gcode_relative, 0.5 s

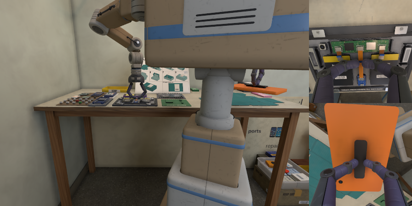R 333 -165 938, 0 0 -100, -87 50 0, 10, tips 0 -13 144, 0 14 145. L 254 446 818, 0 0 -100, 39 -92 0, 4, tips 0 11 129, 0 -10 130. Base. Camera -552 -9 1029, 89 38 -25, 39 -92 1

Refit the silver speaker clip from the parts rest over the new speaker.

T1 G91 G1 X0.0 Y0.2 Z0.0 A0.0 B0.0 C0.0 S0.0
T2 G91 G1 X20.7 Y-6.7 Z23.5 A0.0 B0.0 C0.0 S38.9
T2 M100 (thumb) 0.0 22.7 1.8
T2 M100 (index) 0.0 -26.0 2.8
